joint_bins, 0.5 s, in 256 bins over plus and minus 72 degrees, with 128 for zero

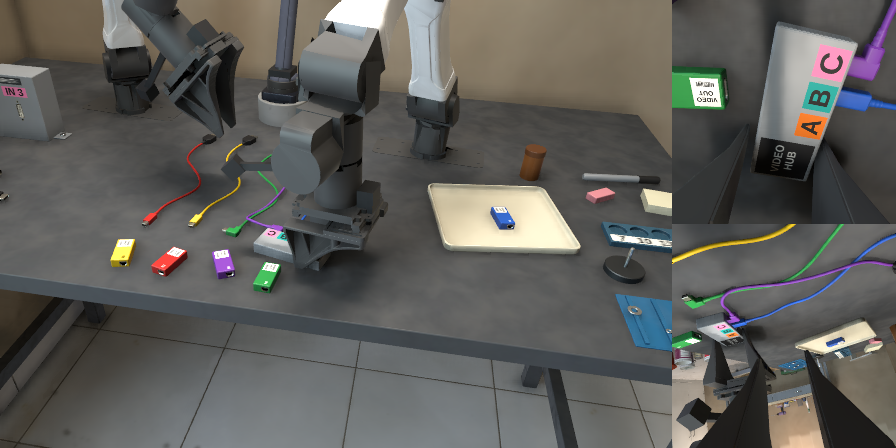R joints 42 5 109 30 60 -28, 310 15 115, 5 71 -70, -99 14 7, 30. L joints 13 29 93 59 93 95, 431 181 14, 1 5 -100, -99 14 0, 47. Camera 983 344 445, -81 -18 -56, -25 97 4

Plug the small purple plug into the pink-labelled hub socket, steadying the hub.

128 128 128 128 128 128 100 128 128 128 128 129 129 100
